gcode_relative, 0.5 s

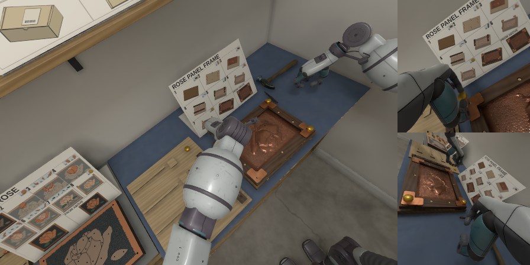R 682 -346 904, 0 0 -100, 53 85 0, 11, tips 24 36 133, 26 81 135, 8 54 93. L 710 139 887, 4 0 -100, -99 -13 -4, 9, tips 25 -38 133, 26 -79 135, 9 -56 79. Base. Camera 341 328 1607, 52 -16 -84, -52 -84 -16

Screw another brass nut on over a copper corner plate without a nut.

T1 G91 G1 X0.0 Y0.0 Z0.0 A0.0 B0.0 C0.0 S11.4
T2 G91 G1 X1.7 Y-0.8 Z-27.3 A0.2 B-0.1 C0.3 S0.0
T2 M100 (thumb) -0.8 3.5 0.9
T2 M100 (index) -0.9 -3.8 1.1
T2 M100 (middle) 0.0 1.0 1.1
